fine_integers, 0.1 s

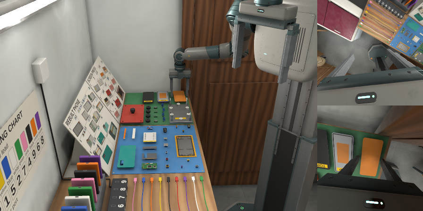R -8 -716 27, 0 0 -100, -81 58 0, 84. L 500 152 562, 0 0 -100, 0 -100 0, 128. Base. Camera 1152 577 843, -54 -70 -46, -79 62 -2
-786,-71637,2687,-14392,27902,-10,8400,49977,15205,56219,-31410,-15,29,12800,0,0,0

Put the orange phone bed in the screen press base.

-820,-71600,2312,-14316,27936,-93,8400,49952,15219,56219,-31416,-20,17,12800,2,-10,4
